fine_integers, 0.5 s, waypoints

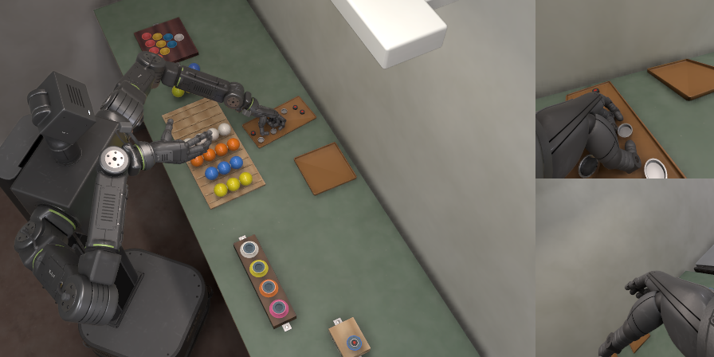R 346 113 585, 2 96 -28, 100 -3 -4, 81, tips 13 -10 103, 18 89 104, 3 90 105, -11 90 102, -24 88 86. L 382 556 3, 38 -39 -84, -71 -70 1, 21, tips 13 -16 90, 14 -63 91, 5 -37 62, -8 -34 55, -18 -33 50. Base. Camera 844 -605 1729, -21 48 -85, 94 34 -3
34551,11305,58498,-14561,-13632,-10476,8060,1252,-1035,10329,1775,8899,10427,330,8962,10528,-1055,8990,10218,-2363,8786,8575,38187,55640,284,26012,-10795,7616,2134,1346,-1582,9041,1364,-6298,9120,529,-3654,6207,-830,-3380,5527,-1800,-3303,5015,0,0,0

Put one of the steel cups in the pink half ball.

34548,11295,58500,-14547,-13631,-10489,8060,1252,-1034,10330,1776,8898,10428,330,8961,10529,-1056,8989,10218,-2363,8785,8576,38173,55637,30,26018,-10794,7608,1448,1371,-2106,9072,1380,-5890,9185,530,-3640,6196,-831,-3381,5534,-1778,-3250,4939,16,-14,0
